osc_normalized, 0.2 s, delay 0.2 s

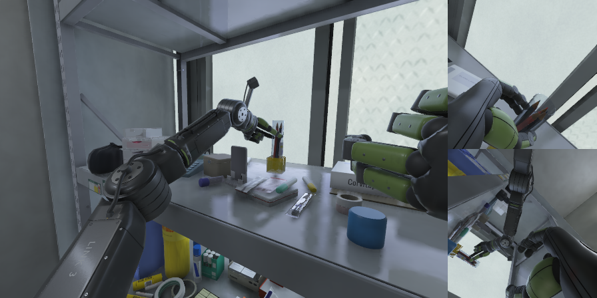R 345 36 1465, 92 39 9, -39 92 0, 54, tips 15 12 125, 24 81 126, 6 82 125, -10 40 66, -21 39 60. L 733 336 1451, 71 -56 -42, -62 -78 0, 32, tips 15 -21 125, 24 -68 125, 6 -67 125, -10 -43 56, -22 -42 50. Camera 96 58 1494, 78 61 -14, 62 -79 0

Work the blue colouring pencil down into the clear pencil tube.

[0.000, 0.000, 0.000, 0.000, 0.000, 0.000, -0.13, 0.000, 0.000, 0.000, 0.000, 0.000, 0.000, 0.000, 0.000, 0.000, 0.000, 0.000, 0.000, 0.000, 0.000, 0.000, -0.002, 0.000, 0.002, 0.000, 0.000, 0.000, 0.64, 0.000, 0.000, 0.000, 0.000, 0.000, 0.000, 0.000, 0.000, 0.000, 0.000, 0.000, 0.000, 0.000, 0.000, 0.000]
